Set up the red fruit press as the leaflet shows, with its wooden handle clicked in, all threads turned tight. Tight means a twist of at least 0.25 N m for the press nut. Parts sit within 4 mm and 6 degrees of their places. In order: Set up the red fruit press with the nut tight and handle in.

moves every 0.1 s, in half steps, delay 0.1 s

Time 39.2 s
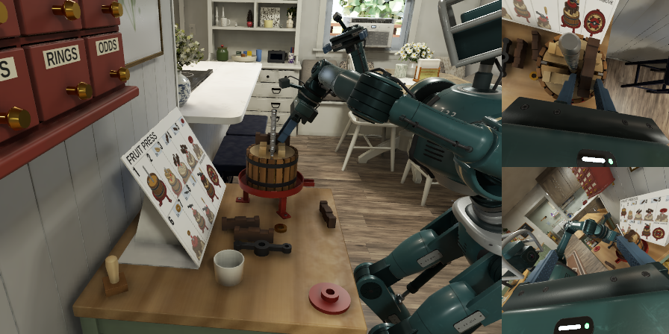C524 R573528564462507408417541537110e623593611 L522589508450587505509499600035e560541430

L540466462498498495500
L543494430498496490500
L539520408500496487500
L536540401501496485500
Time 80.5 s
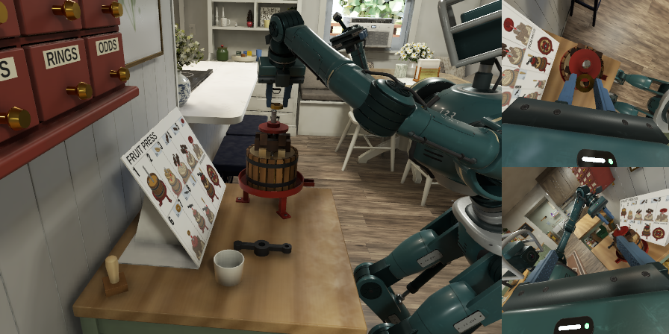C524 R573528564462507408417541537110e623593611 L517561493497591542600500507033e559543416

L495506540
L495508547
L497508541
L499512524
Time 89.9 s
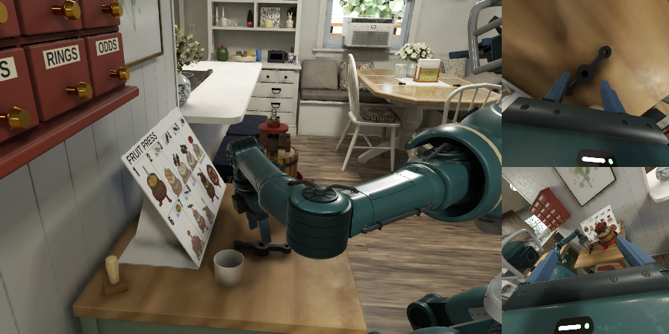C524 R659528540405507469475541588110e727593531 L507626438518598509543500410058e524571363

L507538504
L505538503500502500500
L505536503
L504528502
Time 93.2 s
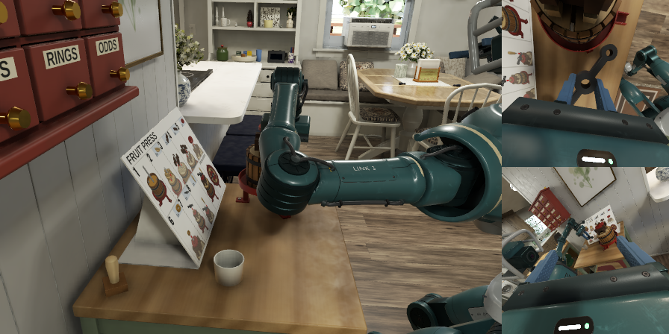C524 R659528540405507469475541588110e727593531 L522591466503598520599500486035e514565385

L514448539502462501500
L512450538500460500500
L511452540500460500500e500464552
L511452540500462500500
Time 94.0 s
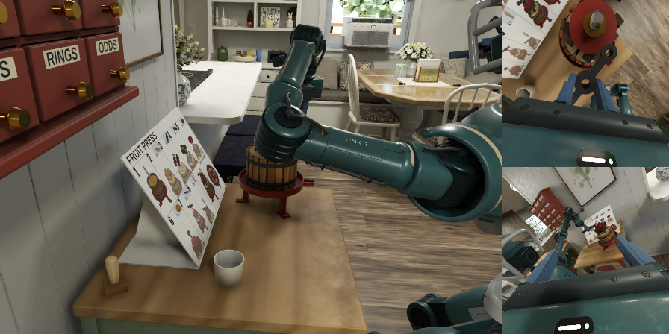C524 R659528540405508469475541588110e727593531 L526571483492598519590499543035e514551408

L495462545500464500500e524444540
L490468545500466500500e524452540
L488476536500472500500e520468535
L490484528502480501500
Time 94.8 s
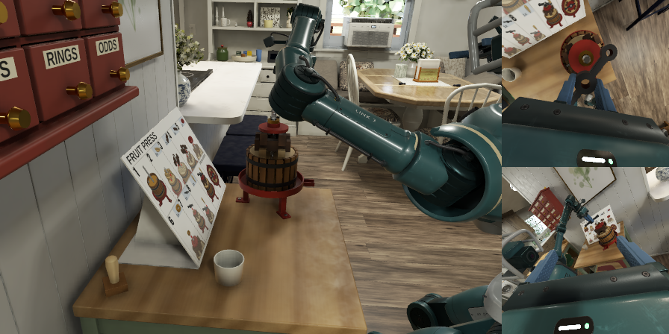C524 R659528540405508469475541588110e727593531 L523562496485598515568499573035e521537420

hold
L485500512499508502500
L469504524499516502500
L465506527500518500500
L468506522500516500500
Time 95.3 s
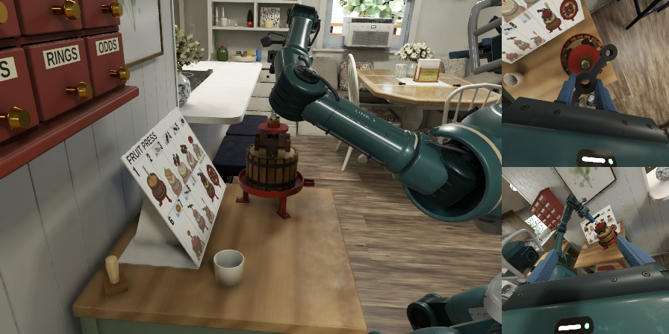C524 R659528540405507469475541588110e727593531 L520562499486598515572500569035e521538422

L482510513
L495516506
L500520500
L501520498500502500500
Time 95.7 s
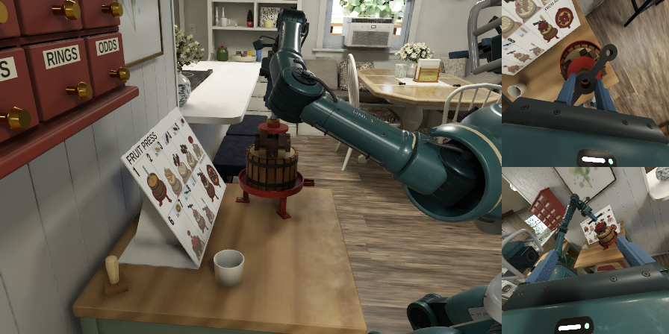C524 R659528540405507469475541588110e727593531 L516565502487598516577500564035e520540424

L500514500500506500500
L502504501500512500500
L502504501498522499500
L502504501498532499500
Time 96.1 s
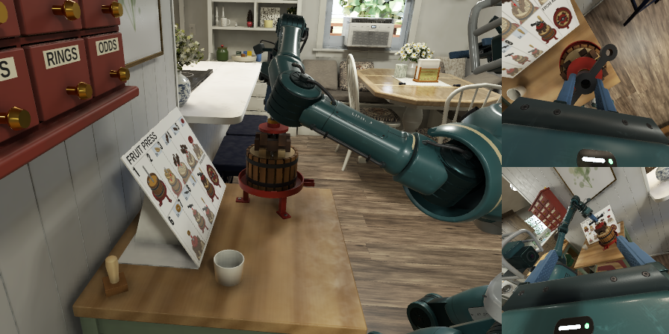C524 R659528540405507469475541588110e727593531 L516567502487598517580500561035e520541423

L502504501498538499500
L502504501498540499500
L502504501498542499500
L502504501498540499500
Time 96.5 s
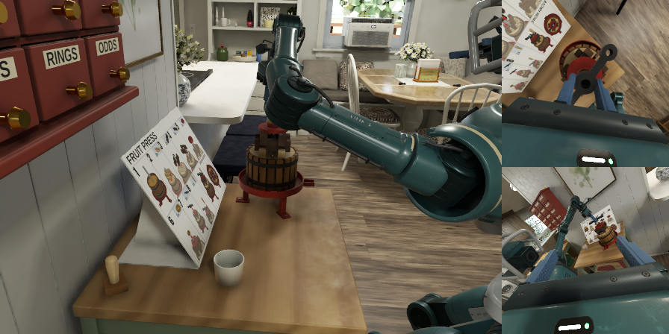C524 R659528540405507469475541588110e727593531 L516567502492598520592500539035e519543422

L502504501500534500500
L502504501500526500500
L502504501498514499500
hold
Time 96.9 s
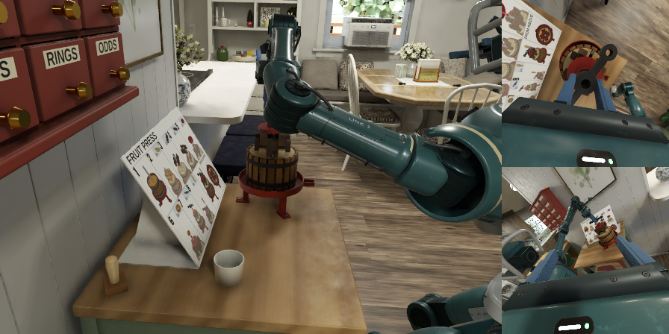C524 R659528540405507469475541588110e727593531 L516567502497598521599500515035e518544422

hold
L502506501500502500517
hold
hold
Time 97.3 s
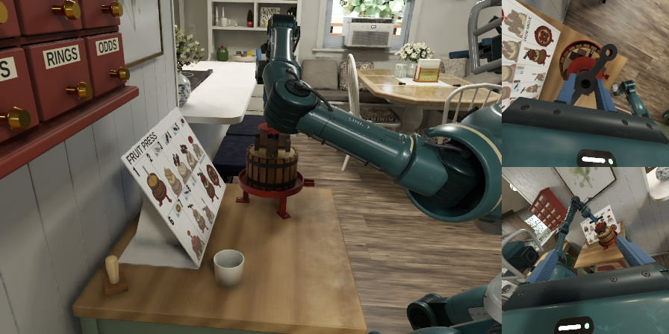C524 R659528540405507469475541588110e727593531 L516567502497598521599500513040e518544422

hold
L501496498
L502482496
L501468494
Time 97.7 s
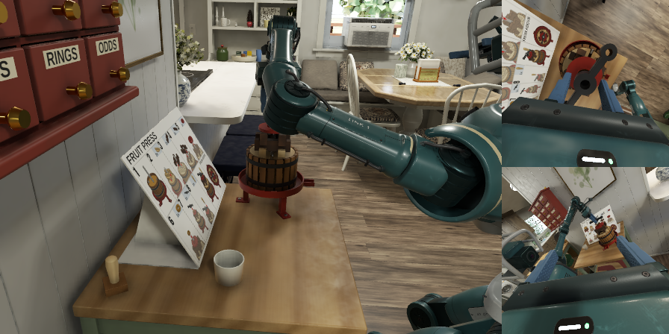C524 R659528540405507469475541588110e727593531 L516568502497598521599500513052e518545422

L502462492
L501468494
L500480496
hold
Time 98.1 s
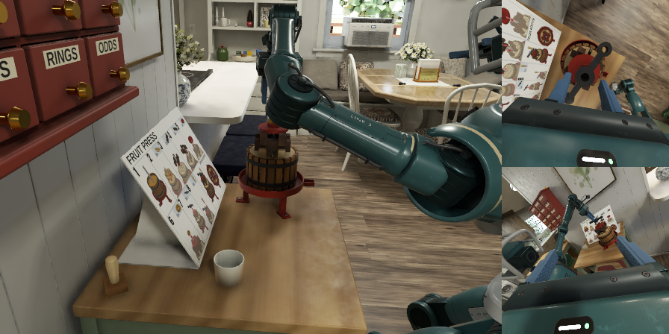C524 R659528540405507469475541588110e727593531 L516561501497598521599500513052e519542422

L500500500
hold
L500500500497500501460
L502500496496502500460
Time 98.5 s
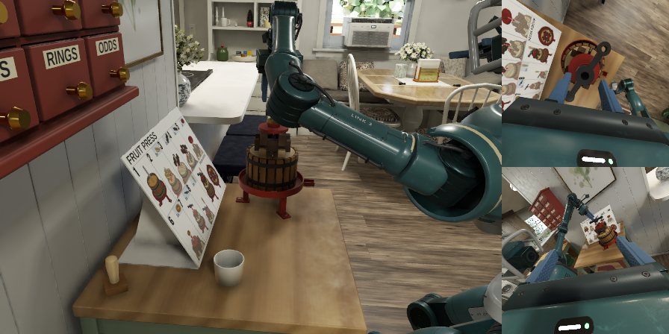C524 R659528540405507469475541588110e727593531 L517560500497598521599500513051e519541422

L506502492493506501460e504490500
L511504488491512500462e506484497
L516502483487514500500e510478498
L515502481484516501500e511476501
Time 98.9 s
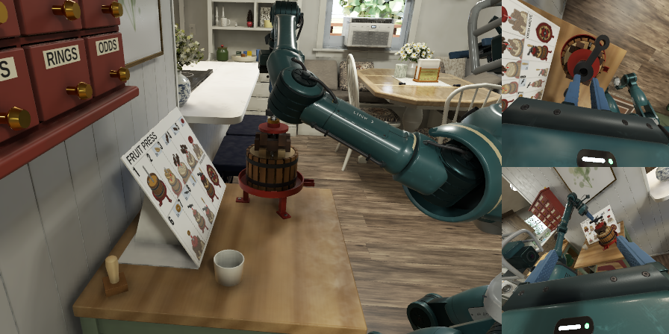C524 R659528540405507469475541588110e727593531 L518560498498599515600501507015e520539423

L516504479482518500500e512476502
L515508481485516499500e511478501
L514510482487514500500e510482498
L511518488489510499500e507486495
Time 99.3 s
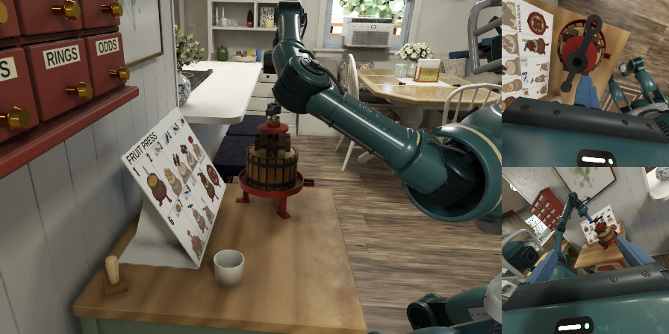C524 R659528540405507469475541588110e727593531 L521562494500600504600500495000e523535423

L506526492494506499500e504490493
L501528498e499498493
L500524500
L500514500500500500500
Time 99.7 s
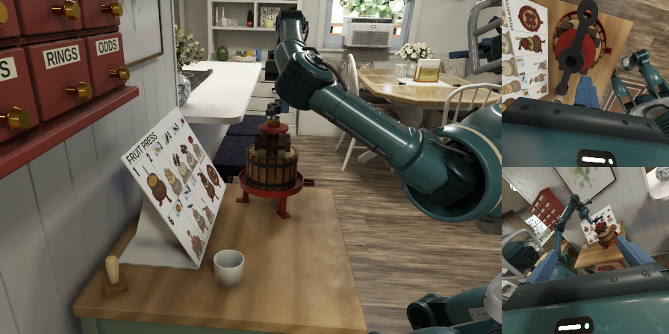C524 R659528540405507469475541588110e727593531 L522567493500600500600500491000e523533421

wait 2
L500500500
hold
L491500495
L476500485
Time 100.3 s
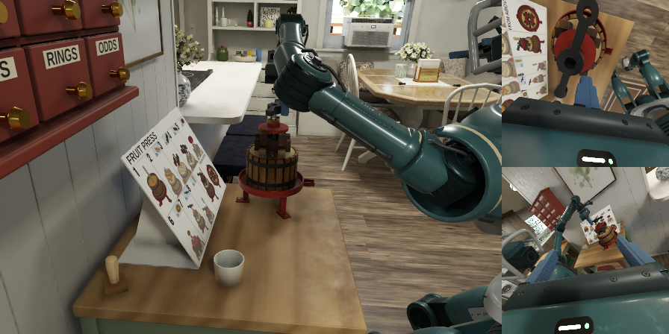C524 R659528540405507469475541588110e727593531 L522568493500600500600500491000e523533421

L453500487
L434502501
L430502526
L440502550
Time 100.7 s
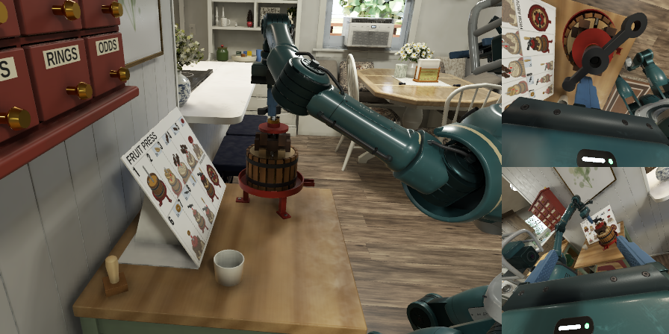C524 R659528540405507469475541588110e727593531 L512568492500600500600500491000e522535420

L466502568
L496502577
L527502573
L553502559
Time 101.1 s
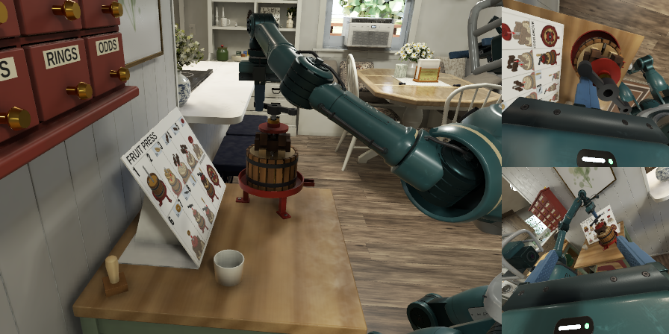C524 R659528540405508469475541588110e727593531 L506568506500600500600500491000e527536436

L568502534
L577502504
L573500473e484482453
L557500447e476482433
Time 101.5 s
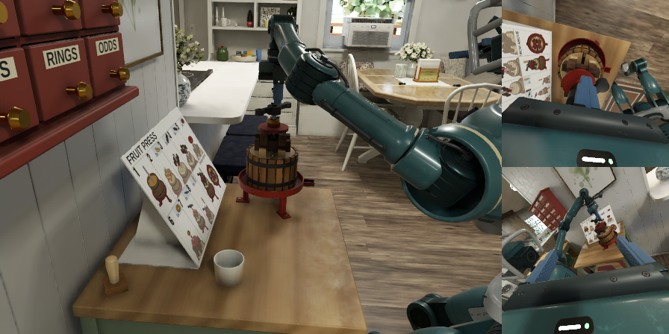C524 R659528540405508469475541588110e727593531 L521569511500600500600500491000e530535441

L530500430
L501502421
L470502428
L444500443
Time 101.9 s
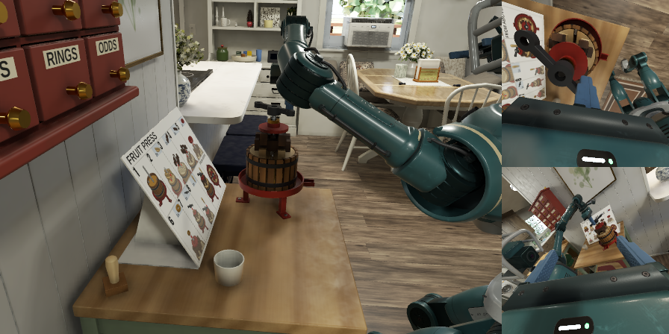C524 R659528540405507469475541588110e727593531 L525569496500600500600501491000e524533426

L428500474
L422502502
L428502530
L448502556
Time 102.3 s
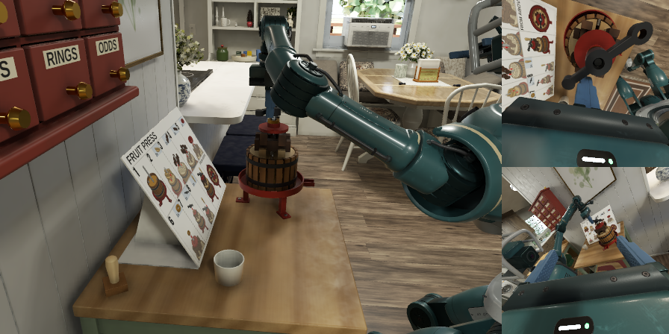C524 R659528540405507469475541588110e727593531 L511569492500600500600500491000e521536421

L475502573
L504502579
L533502571
L558502553
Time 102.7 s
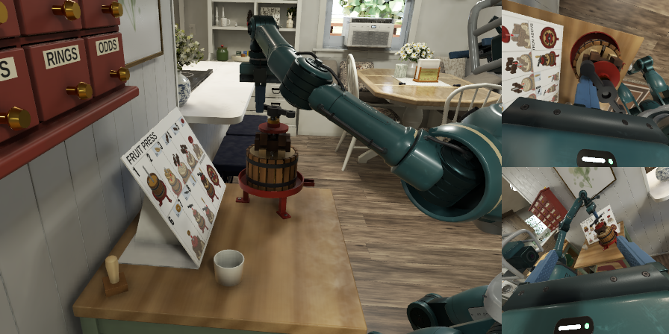C524 R659528540405508469475541588110e727593531 L507569507500600500600500491000e527537437

L573502525
L578502493e494482472
L569502464
L549500440
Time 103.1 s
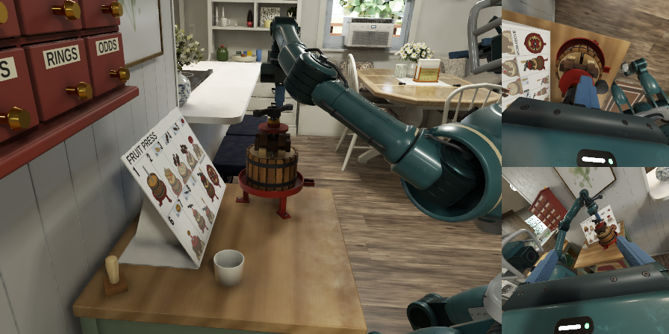C524 R659528540405507469475541588110e727593531 L522570510499600500600501491000e529535440

L520500427
L492500421
L464500431
L439502452
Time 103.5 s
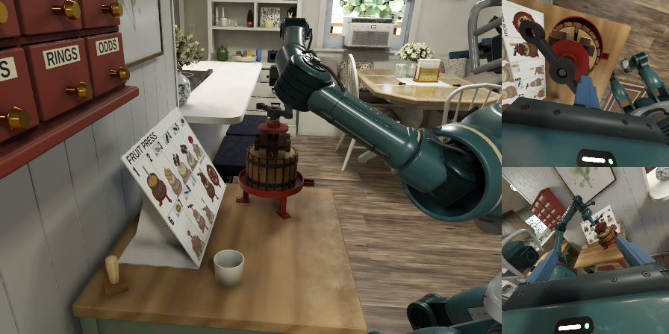C524 R659528540405507469475541588110e727593531 L525570495500600500600501491000e523534425

L426502482
L423502509
L435502538
L454502562
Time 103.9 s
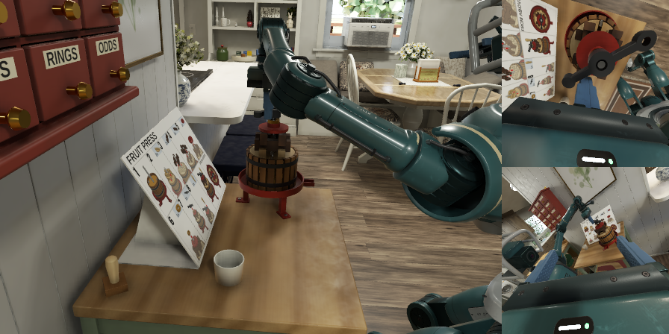C524 R659528540405507469475541588110e727593531 L510570493500600500600500491000e521537421

L482502577
L513502579
L543502565
L564502545e524490528
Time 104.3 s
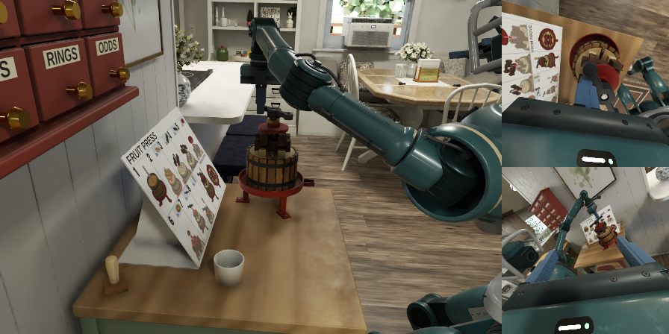C524 R659528540405508469475541588110e727593531 L508571508500600500600500491000e527537438

L573502516
L575500485
L563500457
L543500435
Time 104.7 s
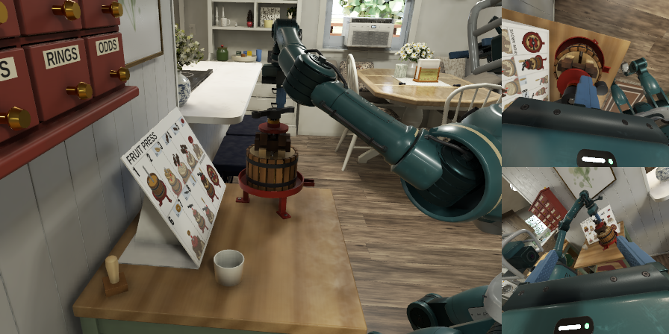C524 R659528540405507469475541588110e727593531 L523571510499600500600501491000e529535439

L513502423
L482502423
L456500438
L434500458
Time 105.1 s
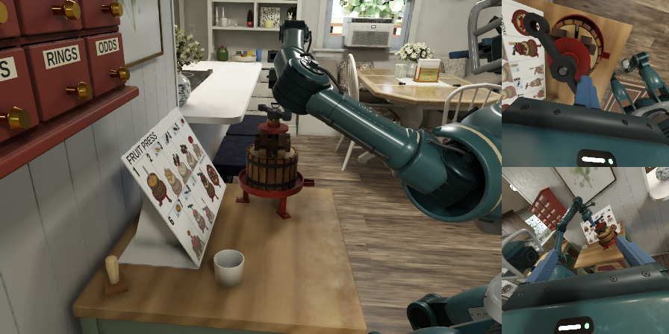C524 R659528540405507469475541588110e727593531 L524572494500600500600501491000e522535423

L424502490e497506494
L424504519
L439502547
L460502567
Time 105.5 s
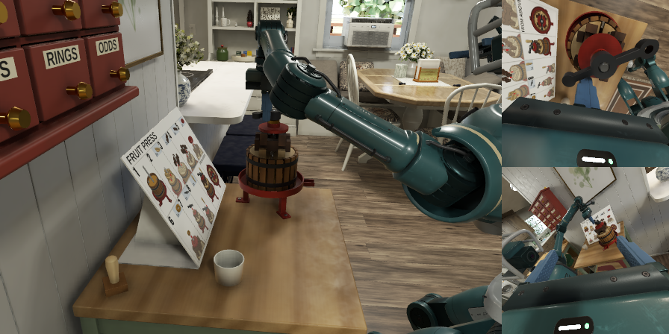C524 R659528540405507469475541588110e727593531 L509572494500600500600500491000e521537421

L492502575
L522502575
L549502562
L570502539
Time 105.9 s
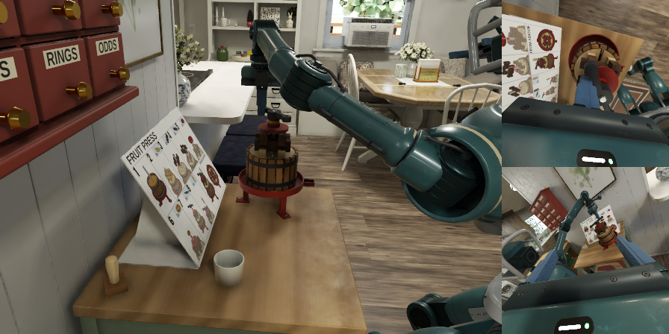C524 R659528540405508469475541588110e727593531 L509572509500600500600500491000e527538438

L576502506
L576500476
L557500451e477486441
L534500430e473490427
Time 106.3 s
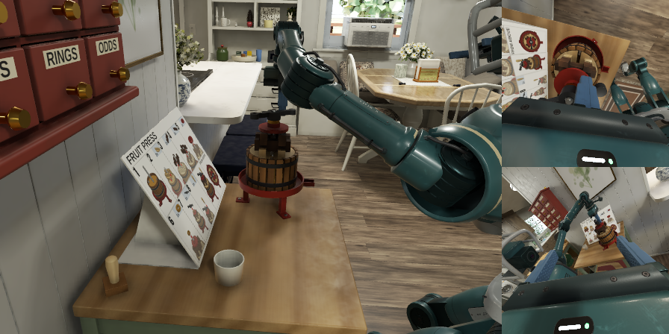C524 R659528540405507469475541588110e727593531 L524573509499600500600501491000e528536438

L510502426
L488502437
L476500456
L470500471
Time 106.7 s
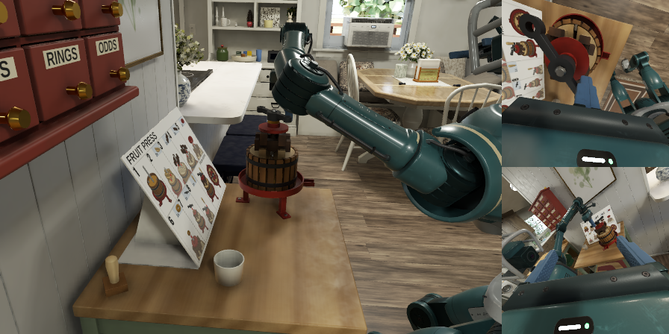C524 R659528540405507469475541588110e727593531 L525573495500600500600500491000e522536423

L472500481
L477500488
L481500492
L483500493
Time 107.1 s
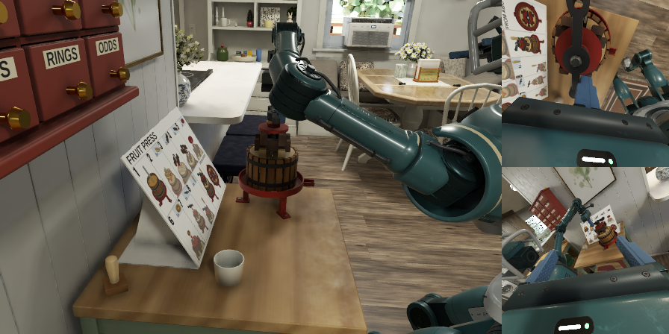C524 R659528540405507469475541588110e727593531 L520573492500600500600500490000e521537419

L483500493
L485500494
L485500494499500502500
hold
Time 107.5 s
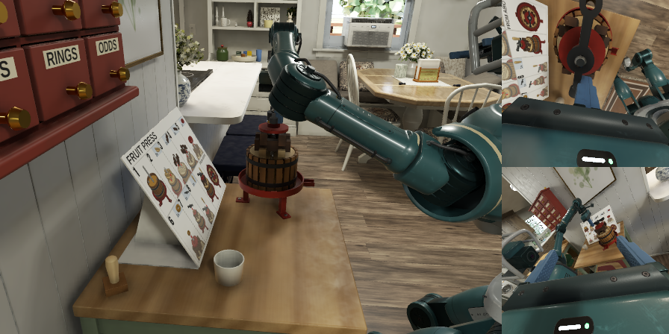C524 R659528540405507469475541588110e727593531 L519573492501600500599499490000e520537419

hold
hold
L501500498
L514496503
L520480506
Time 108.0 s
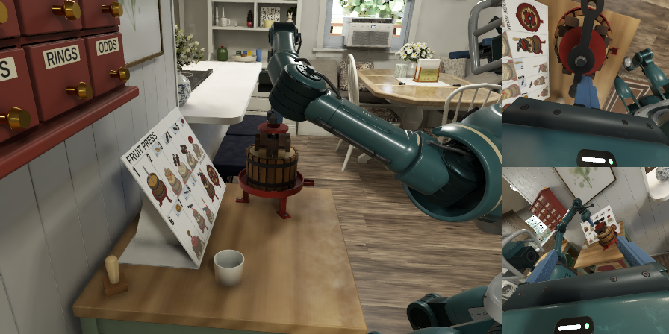C524 R659528540405507469475541588110e727593531 L519573492500600500599500490000e520537419

L520464508
L512460507
L506466505
L503480504
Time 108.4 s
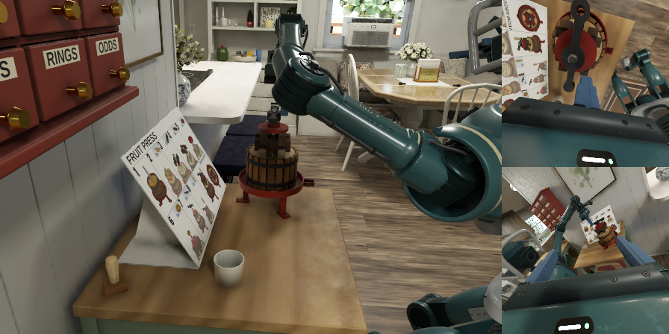C524 R659528540405507469475541588110e727593531 L522567493500600500600500490000e522535421

L502494501
hold
hold
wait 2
L490490485502494501540
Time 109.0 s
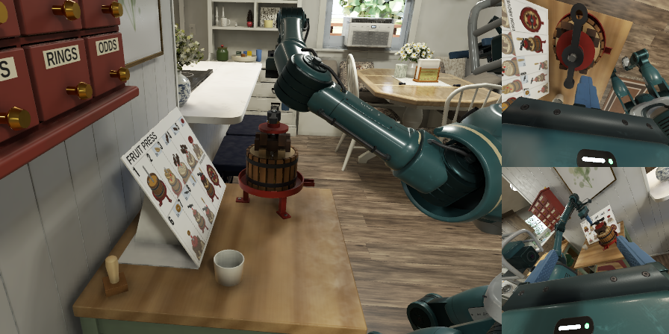C524 R659528540405507469475541588110e727593531 L523564493500600500600500490000e523534422

L476484467504488502540e497490467
L457492444505478503540e487502439
L444508426505470503537e479520419
L438524416507466504500
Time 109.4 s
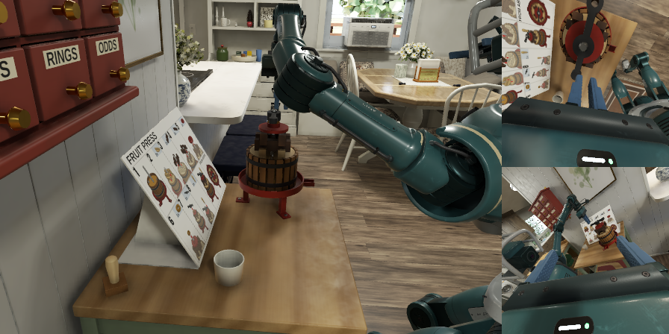C524 R659528540405507469475541588110e727593531 L518562487498600502600502499017e522533415

L438532416506466505500
L439538418506466505500
L441542419506466505500
L441546419507466504500
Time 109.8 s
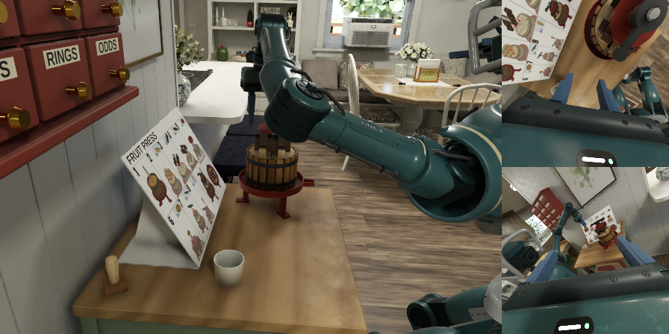C524 R659528540405507469475541588110e727593531 L505569469494600506597504524045e518541396

L441546419507466504500
L440548421506466505500
L442550422506466505500
L442552422506466505500
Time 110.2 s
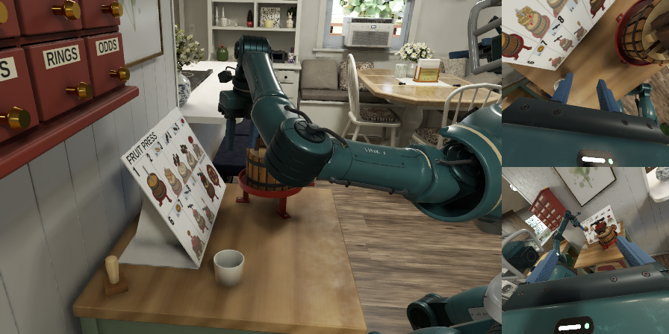C524 R659528540405507469475541588110e727593531 L493579452489599510588505548045e518553380

L442550422506464505500
L443550420506466505500
L443550420507466504500
L440550421507466504500
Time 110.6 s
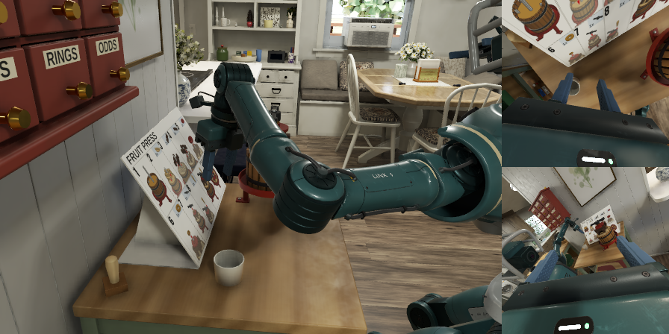C524 R659528540405507469475541588110e727593531 L480590435483598511573505569045e521565368

L440550421506466505500
L443550420506466505500e524542467
L443550420506466505500e523540474
L440550421506466505500e521534477
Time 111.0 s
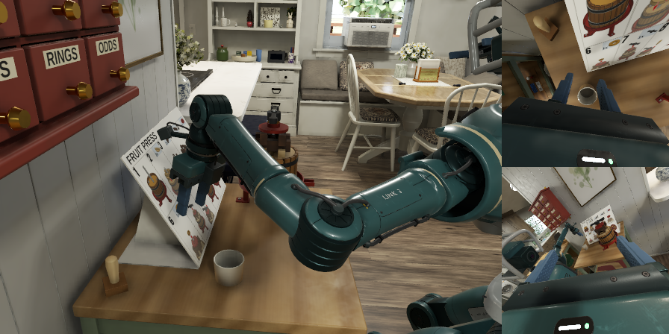C524 R659528540405508469475541588110e727593531 L468601418477597511553503585045e527574359

L437548426508466506500e516520483
L428550444504472505500e500500500
L417546470503480504500e480476521
L407538501
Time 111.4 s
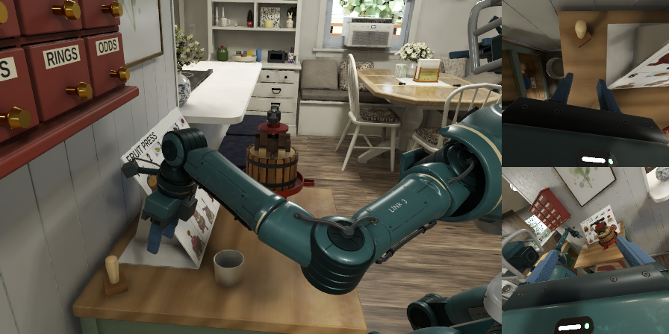C524 R659528540405507469475541588110e727593531 L454611403472596509532500595045e529579356

L409530518502498501500
L424520524
L447514520
L472506515
